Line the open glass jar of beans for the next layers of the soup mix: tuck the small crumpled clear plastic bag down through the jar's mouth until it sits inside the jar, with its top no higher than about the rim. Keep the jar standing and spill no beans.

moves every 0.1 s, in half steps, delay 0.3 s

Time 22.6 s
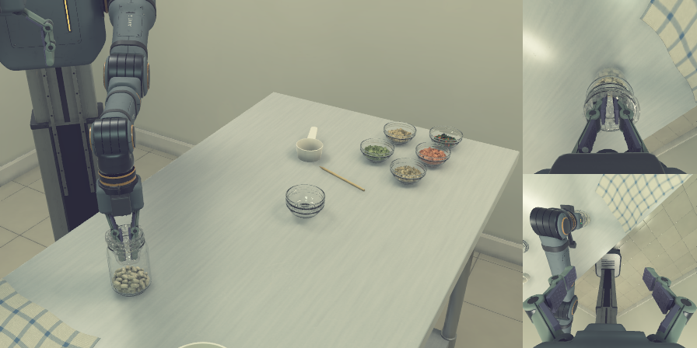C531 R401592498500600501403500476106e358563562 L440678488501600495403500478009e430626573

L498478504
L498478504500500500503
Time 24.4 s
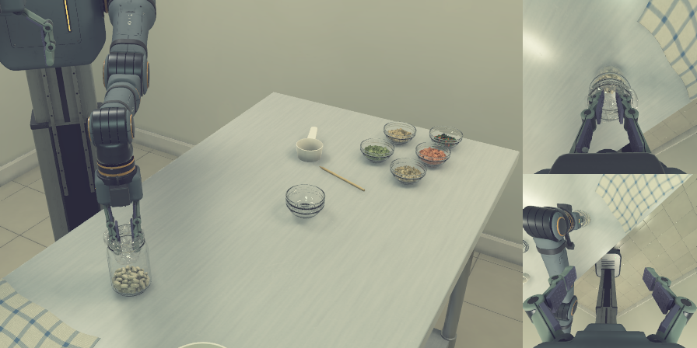C531 R401592498500600501403500476106e358563562 L440674488501600495403500478020e430624572

L498500504500500500490
hold
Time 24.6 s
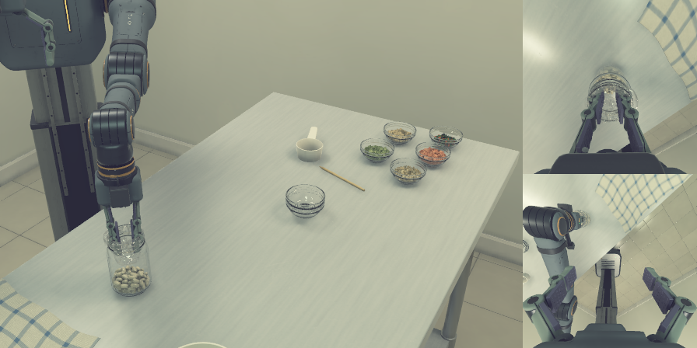C531 R401592498500600501403500476106e358563562 L440674488501600495403500478020e430624572

hold
L499498506
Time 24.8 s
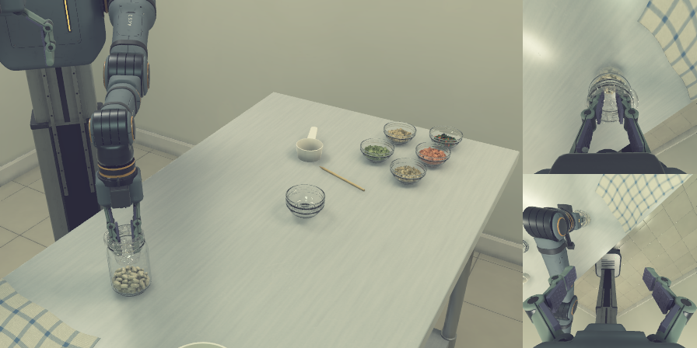C531 R401592498500600501403500476106e358563562 L440674488501600494403499478020e430625573

L499498506499500498496
hold
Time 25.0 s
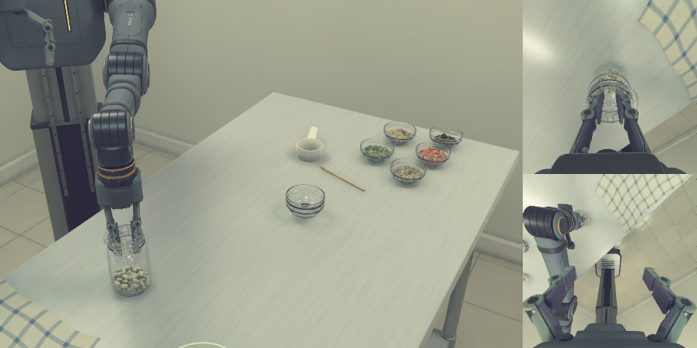C531 R401592498500600501403500476106e358563562 L440675488501600495403500478020e430625572

hold
hold
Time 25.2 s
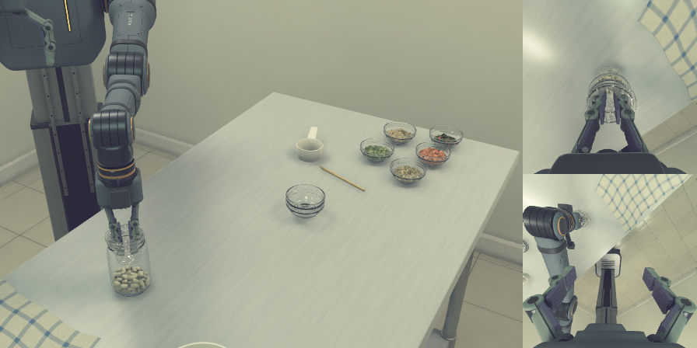C531 R401592498500600501403500476106e358563562 L440675488501600495403500478010e430625572

hold
L498498504500500500508
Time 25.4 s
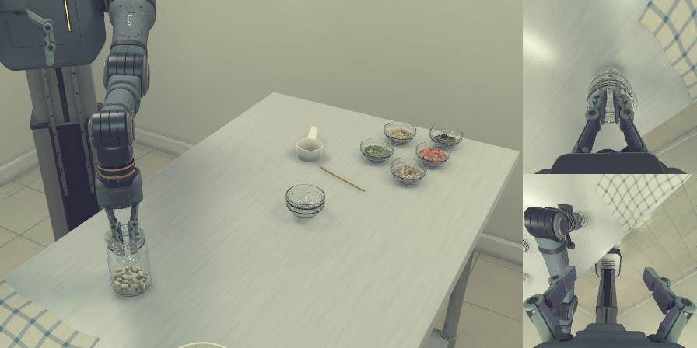C531 R401592498500600501403500476106e358563562 L440675488501600494403500478012e430625573

hold
hold
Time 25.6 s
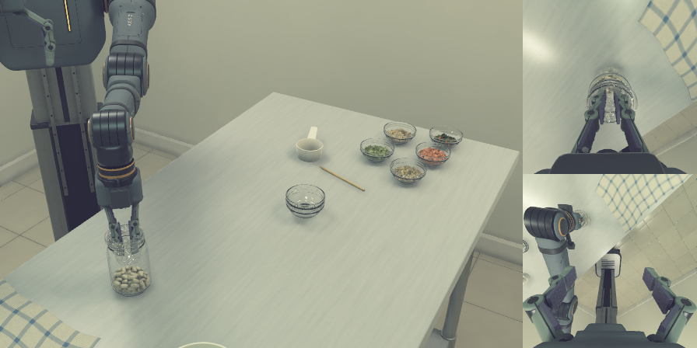C531 R401592498500600501403500476106e358563562 L440675488501600494403500478012e430625573

hold
L499498506
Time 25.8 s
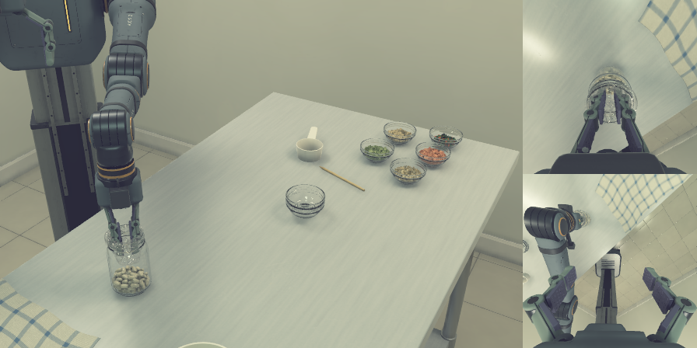C531 R401592498500600501403500476106e358563562 L440675488501600495403500478020e430625573

L499502506
L499504506
L499506506
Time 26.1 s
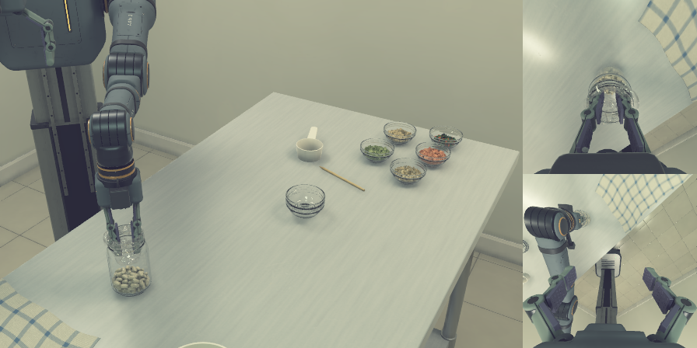C531 R401592498500600501403500476106e358563562 L440675488501600495403500477020e430625573

L498506504
L498506504
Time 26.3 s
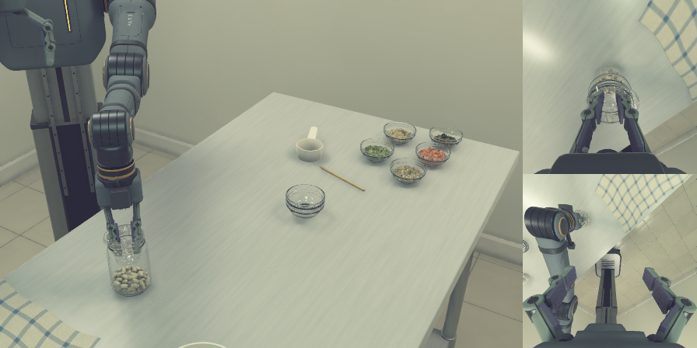C531 R401592498500600501403500476106e358563562 L440675488501600494403500478020e430625573

L499504503500500500490
L499502506500500500490
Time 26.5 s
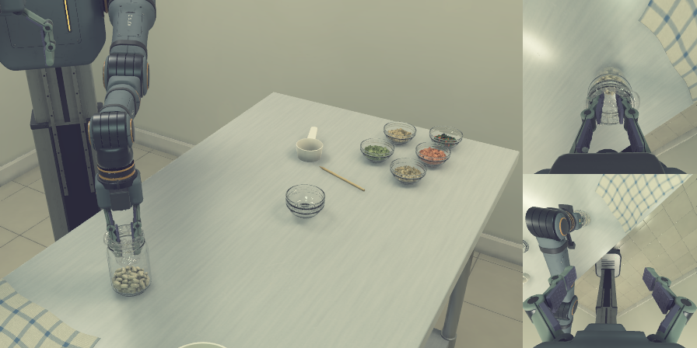C531 R401592498500600501403500476106e358563562 L440676488501600494403500478020e430625573

L499500506500500500490
hold
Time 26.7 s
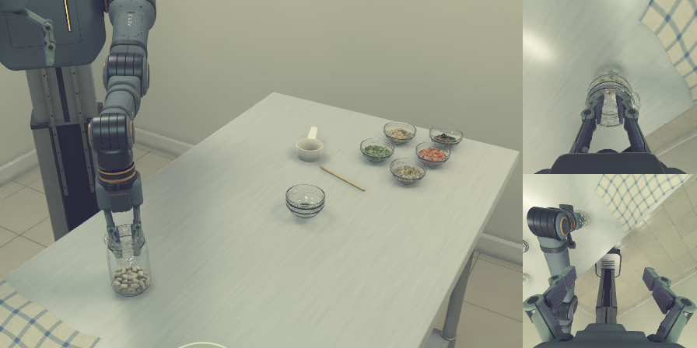C531 R401592498500600501403500476106e358563562 L440677488501600495403500477020e430625573

hold
hold
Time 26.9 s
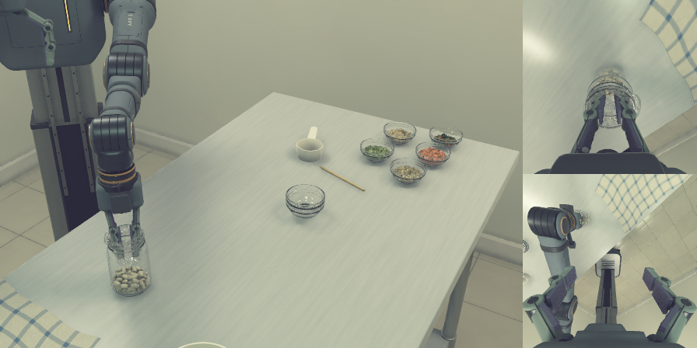C531 R401592498500600501403500476106e358563562 L440677488501600495403500477010e430625573

hold
L499492506
L499486506498500501503
L499480506
L499476506500500500500
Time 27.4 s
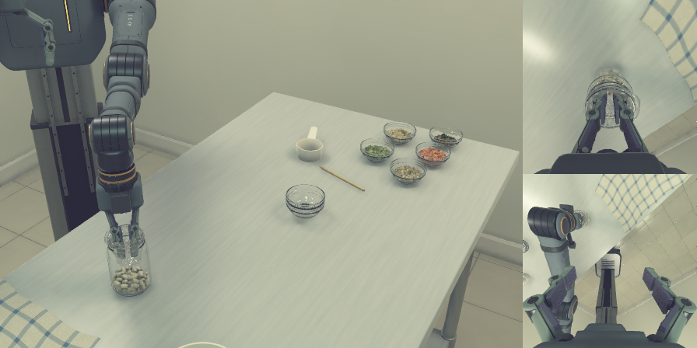C531 R401592498500600501403500476106e358563562 L440677488501600495403500477010e430625573

L498474504
L498472504
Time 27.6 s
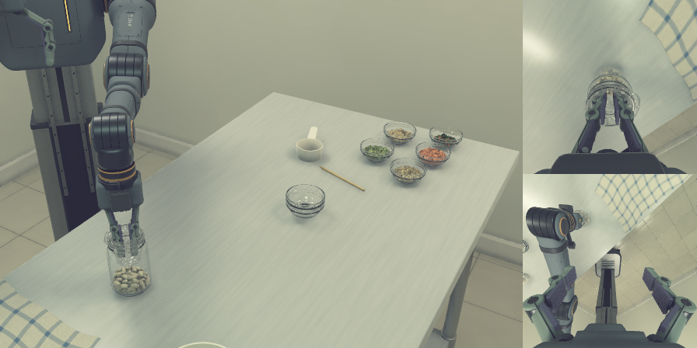C531 R401592498500600501403500476106e358563562 L440675488501600494403499477013e430626573

L497470507
L499464506
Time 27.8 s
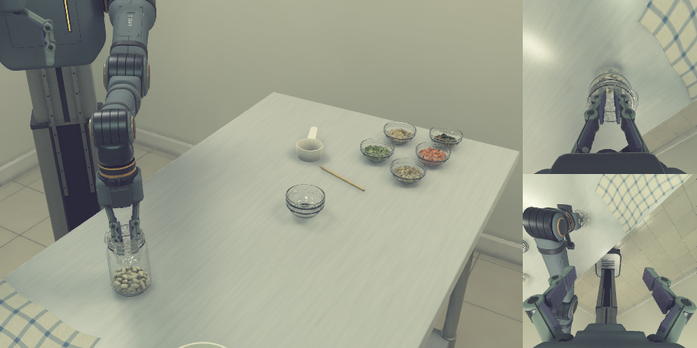C531 R401592498500600501403500476107e358563562 L440673488501600494403500477013e430625573

L499462506
L498462504
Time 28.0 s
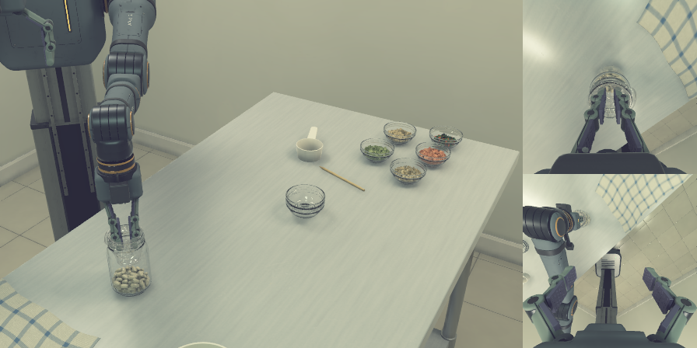C531 R401592498500600501403500476106e358563562 L440671488501600494403500477013e430624572

L497464507
L497466507
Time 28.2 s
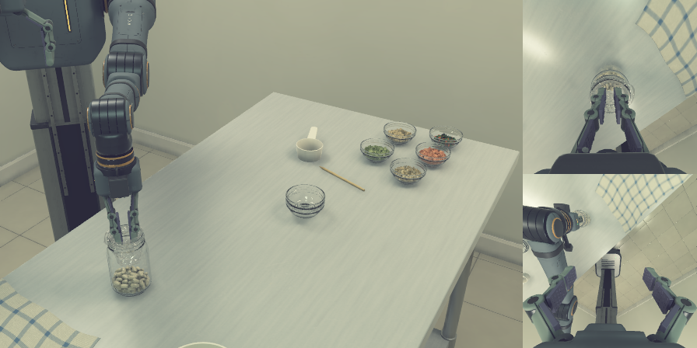C531 R401592498500600501403500476106e358563562 L440668488501600494403500477013e430624572

L499476506
hold
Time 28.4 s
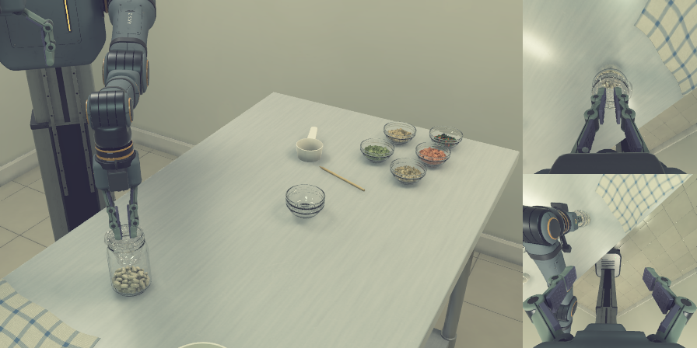C531 R401592498500600501403500476106e358563562 L440665488501600494403500477013e430623572

hold
hold
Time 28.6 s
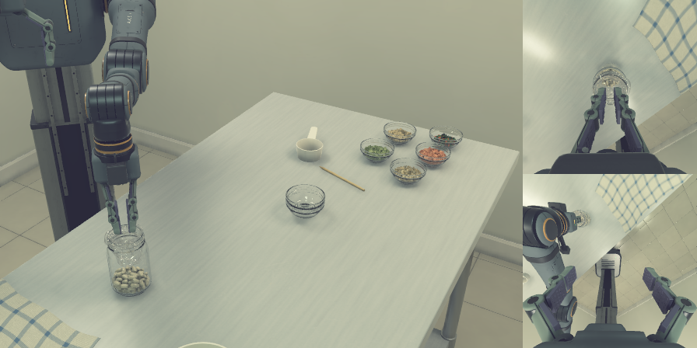C531 R401592498500600501403500476106e358563562 L440662489501600494403500477013e430622572

hold
hold
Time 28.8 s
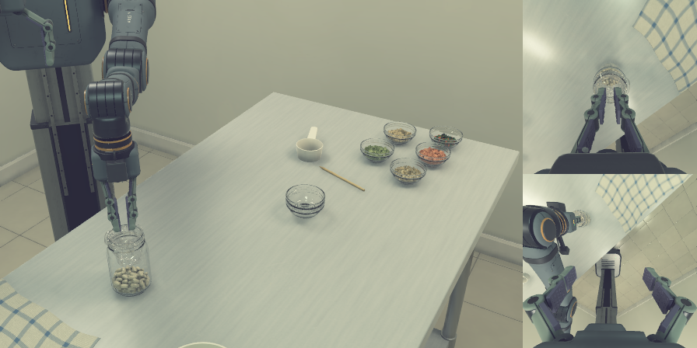C531 R401592498500600501403500476106e358563562 L440662489501600494403500477013e430622571

L498500504500516500500
L498502504502532499500
L498502504502544499500
L498502504502546499500
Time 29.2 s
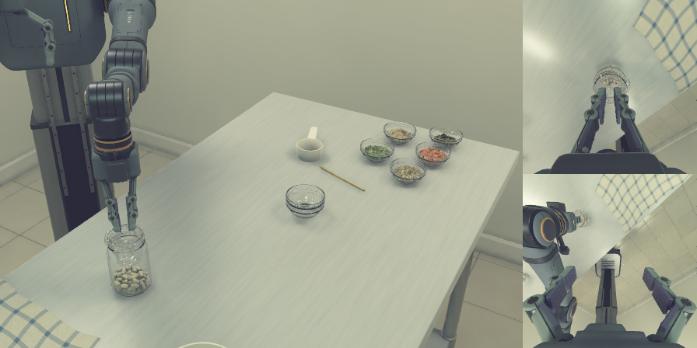C531 R401592498500600501403500476106e358563562 L440662489501600495403500477013e430622571

L499502506502546499500
L499502506503546501500
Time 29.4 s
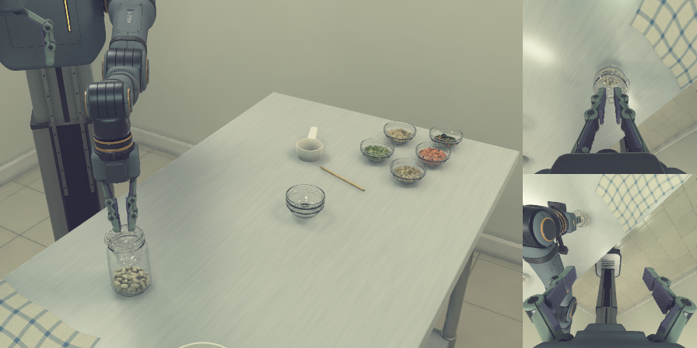C531 R401592498500600501403500476107e358563562 L440662489501600495401500486013e430622571

L499502506504546499500
L498502504502544499500
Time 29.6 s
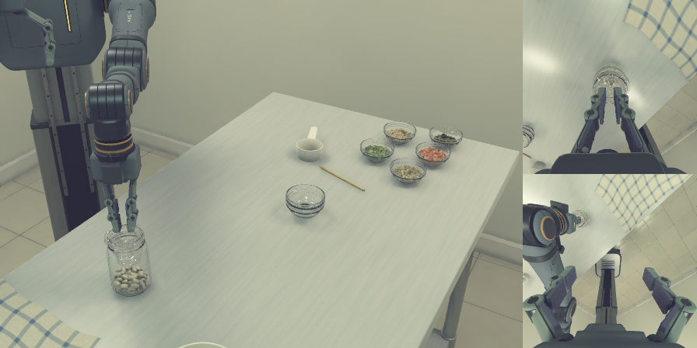C531 R401592498500600501403500476106e358563562 L440663489500600495400500504013e430621571

L498502504502544499500
L498502504502546499500
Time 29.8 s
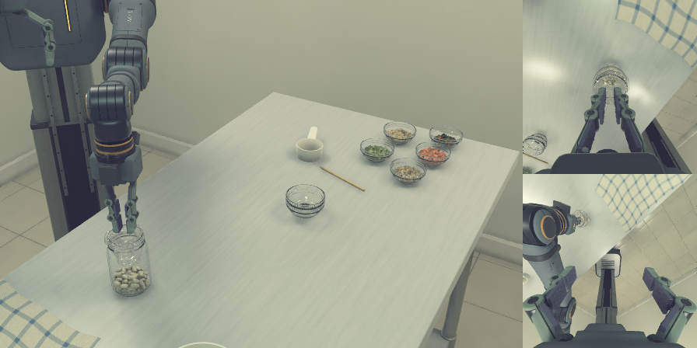C531 R401592498500600501403500476106e358563562 L440663489500600496401500515013e430621571

L499502506503546498500
L499500506502542499537
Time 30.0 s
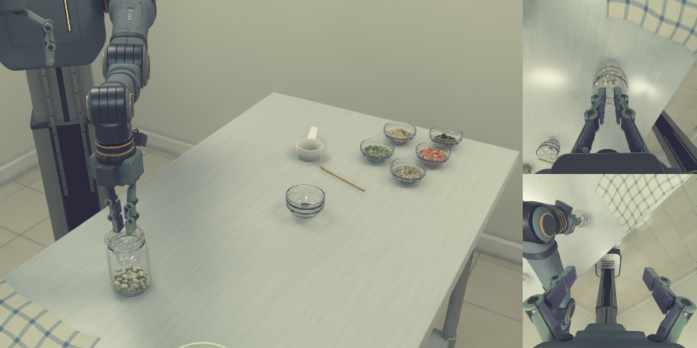C531 R401592498500600501403500476106e358563562 L440663489500600498404500529013e431619571

L499500506502528499500
L499498506500514500500
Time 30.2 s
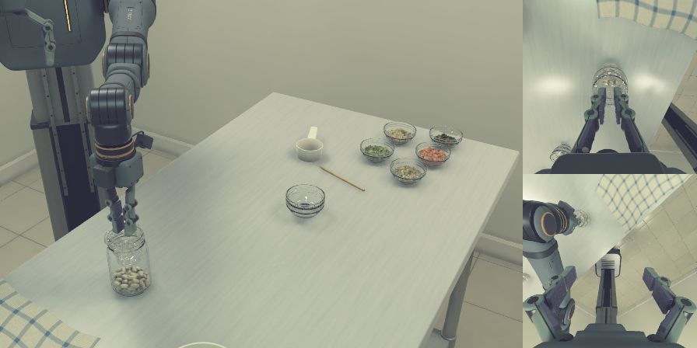C531 R401592498500600501403500476106e358563562 L440664488499600498410500543013e431618570

L499498506
hold
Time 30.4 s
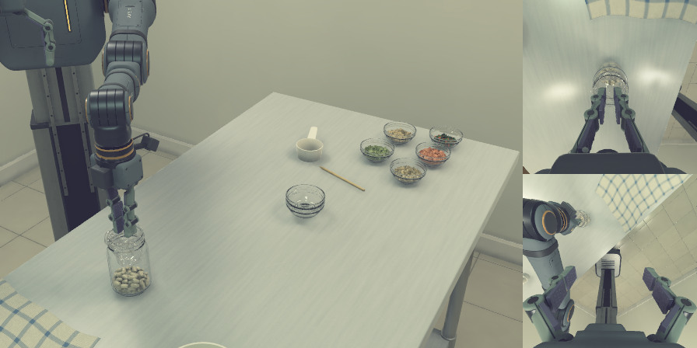C531 R401592498500600501403500476106e358563562 L440664488500600499417500555014e431617570

hold
hold
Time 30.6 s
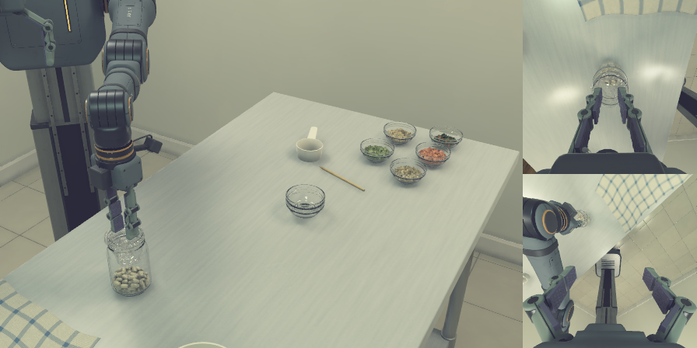C531 R401592498500600501403500476106e358563562 L440664488500600500420500560033e431616570

L497502507
L497506507
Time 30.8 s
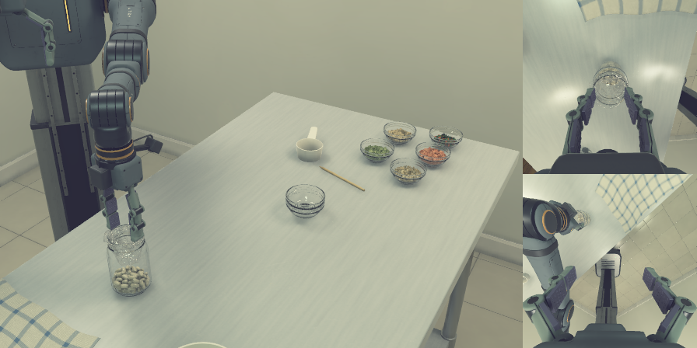C531 R401592498500600501403500476106e358563562 L440664488500600499420500560050e431616570

hold
L499502506
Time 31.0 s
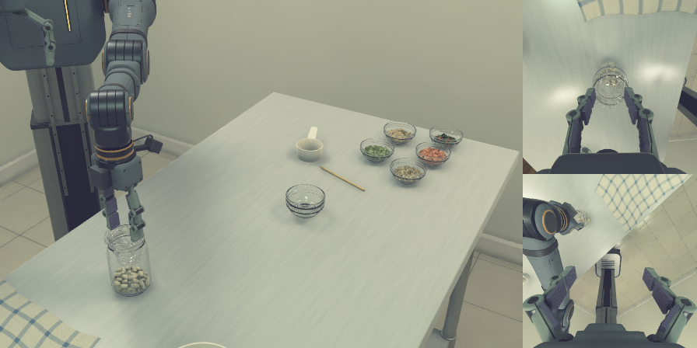C531 R401592498500600501403500476106e358563562 L440664488500600499420500560050e431617570

hold
hold
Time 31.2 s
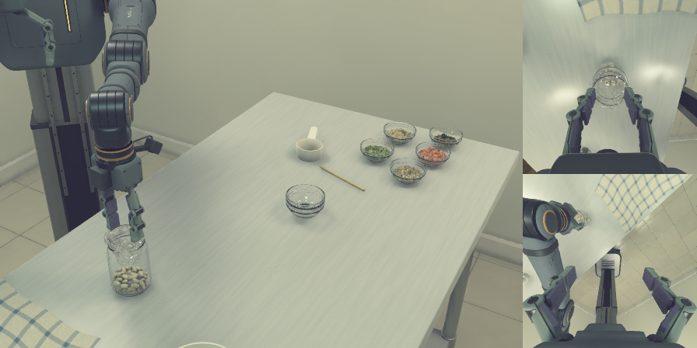C531 R401592498500600501403500476106e358563562 L440665488500600499420500560050e431617570

L499482506
L499460506500500500540
L497436507497500499540
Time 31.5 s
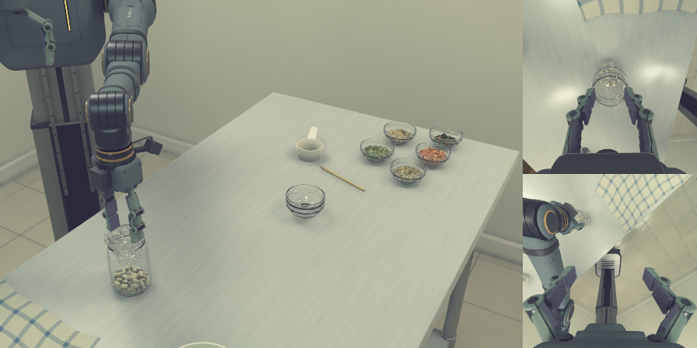C531 R401592498500600501403500476107e358563562 L440665488500600499420500560050e431617570

L497422509494500499540
L497420509493500497540
